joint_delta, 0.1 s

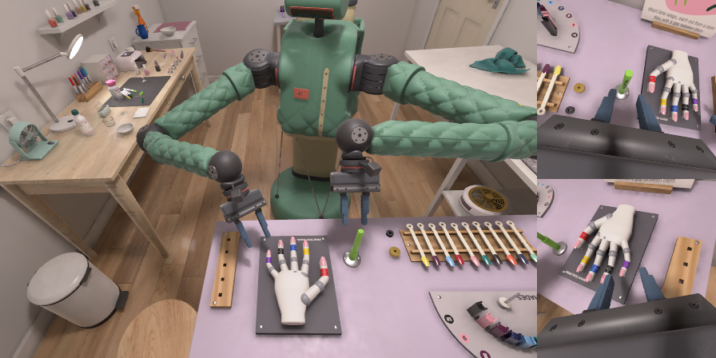R joints 72 41 -66 112 -114 65 22, 812 -39 77, 47 50 -72, 72 -69 0, 45. L joints 92 51 -83 126 -124 95 86, 734 199 128, 61 16 -77, 25 -97 0, 36. Torso joints 452. Base. Camera 1156 130 675, -67 -24 -71, -27 96 -7

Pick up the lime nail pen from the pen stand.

R500516503480601466359500 L483501487497477483504500 B500500500
